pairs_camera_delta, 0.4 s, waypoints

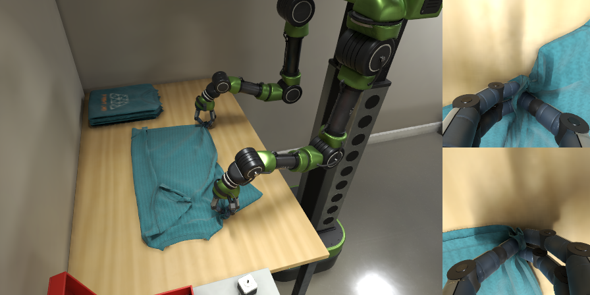R -79 -112 1505, -4 78 63, 100 0 6, 0, tips 0 -5 143, 12 15 143, -12 8 147. L 15 226 1102, -1 77 64, -99 9 -13, 0, tips 0 9 144, 12 -4 145, -12 -4 145. Base. Camera 1716, 1 -77 -64

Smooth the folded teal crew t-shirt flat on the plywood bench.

R: position x=-5 y=-19 z=+5 rotation rx=+0.4 ry=+3.9 rz=+2.1 thumb thumb_x=+0 thumb_y=+27 thumb_z=-19 index index_x=+0 index_y=-14 index_z=-6 middle middle_x=+0 middle_y=-29 middle_z=-16 | L: position x=+2 y=-3 z=-6 rotation rx=-0.1 ry=+0.0 rz=+0.0 thumb thumb_x=+0 thumb_y=-31 thumb_z=-20 index index_x=+0 index_y=+25 index_z=-14 middle middle_x=+0 middle_y=+25 middle_z=-14
